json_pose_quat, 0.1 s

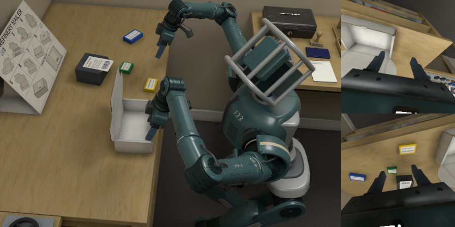R 422 -327 1029, 34 0 -94, 0 100 0, 70. L 421 116 1031, 33 -1 -94, -1 100 -1, 70. Base. Camera 337 1028 2050, 1 -70 -72, -100 -5 3
{"right": {"position": [0.422, -0.327, 1.029], "rotation": [0.172, -0.001, 0.985, 0.001], "gripper": 0.070}, "left": {"position": [0.421, 0.116, 1.031], "rotation": [0.169, -0.004, 0.986, -0.005], "gripper": 0.070}, "base": [0.000, 0.000, 0.000]}

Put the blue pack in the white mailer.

{"right": {"position": [0.421, -0.327, 1.030], "rotation": [0.172, -0.001, 0.985, 0.000]}, "left": {"position": [0.420, 0.117, 1.031], "rotation": [0.170, -0.004, 0.985, -0.005]}, "base": [0.000, -0.014, 0.003]}
